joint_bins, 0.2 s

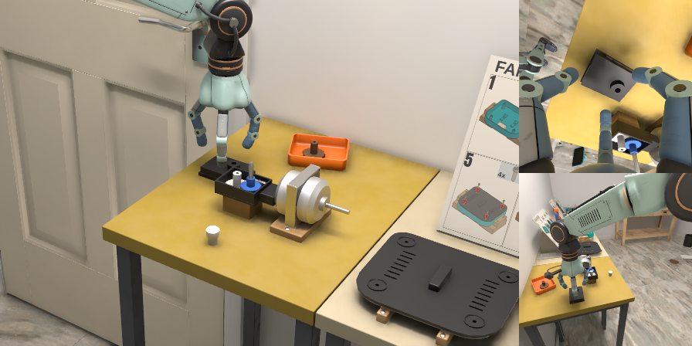R joints -59 51 62 -8 64 49, 317 552 906, -1 -1 -100, 97 23 -1, 76, tips 0 -46 147, 40 23 146, -40 23 147. Torso joints 254. Camera 1320 -379 1650, -60 62 -50, 70 71 3

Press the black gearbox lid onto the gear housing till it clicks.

128 130 128 128 126 128 138 128 128 128 128 128 128 128 128 128 128
